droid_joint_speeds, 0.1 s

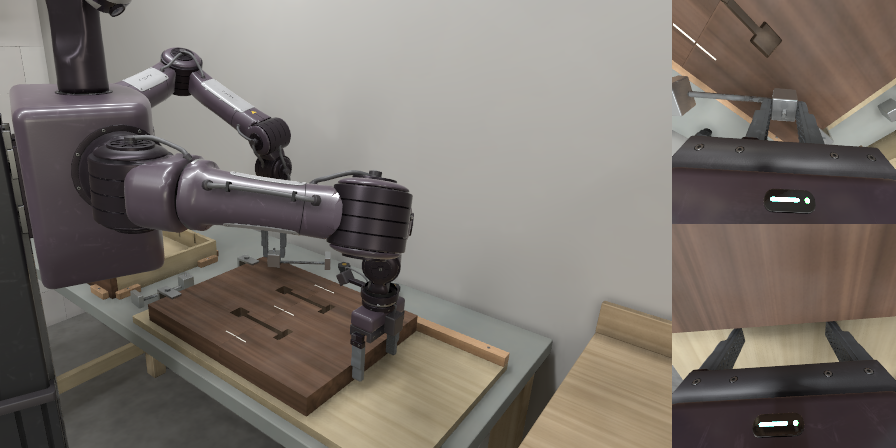R joints 88 44 -109 96 -70 -4 31, 477 -219 31, 0 0 -100, 94 35 0, 100. L joints 112 38 -125 111 -64 9 39, 445 174 108, 0 1 -100, -86 50 1, 29. Torso joints 788. Base. Camera -35 -906 630, 48 80 -35, 86 -51 3

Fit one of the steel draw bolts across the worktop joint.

[-0.01, 0.00, -0.01, -0.01, 0.01, -0.01, -0.01, 0.09, -0.08, -0.56, 0.00, -0.08, 0.20, -0.01, -1.01, 0.82, 0.006, 0.000, 0.000, 0.00]
